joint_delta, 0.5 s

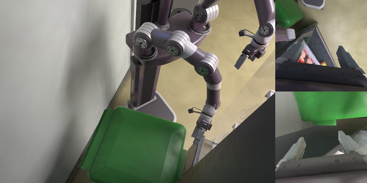R joints -28 77 17 67 -77 51 58, 530 -134 962, 38 -66 -65, -43 49 -75, 94. L joints 0 12 2 117 0 49 0, 394 190 1289, 0 0 -100, 0 100 0, 94. Torso joints 938. Camera 690 -667 2113, -43 31 -85, 52 85 4

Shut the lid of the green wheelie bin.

done
